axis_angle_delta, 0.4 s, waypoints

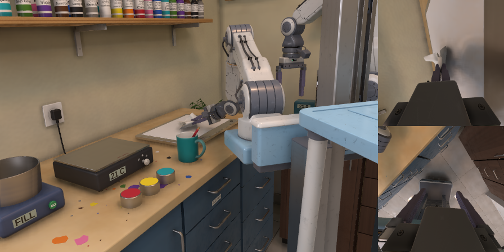R 564 -59 209, 0 0 -100, 0 -100 0, 80. L 868 251 56, 75 53 -41, -33 -24 -91, 2. Camera -524 551 450, 94 -19 -28, -21 -98 -5

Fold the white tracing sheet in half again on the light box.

right position: 0.0 0.0 0.0
left position: 0.0 0.0 -0.1; rotation: -0.45 0.89 0.04 0.1; gripper: 3.4
